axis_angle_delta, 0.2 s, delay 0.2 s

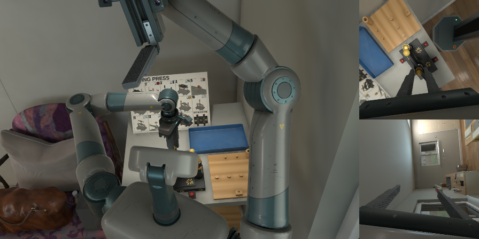R -2 -6 1904, -93 -35 9, 1 -25 -97, 128. L 504 277 1079, 0 0 -100, -99 -10 0, 32. Base. Camera -316 -307 2119, 63 41 -66, 49 -87 -7

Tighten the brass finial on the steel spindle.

right position: 0.0 0.0 0.0
left position: 0.1 0.0 0.0; rotation: 0.00 0.00 -1.00 22.8; gripper: 0.0
base: 0.0 0.0 0.0
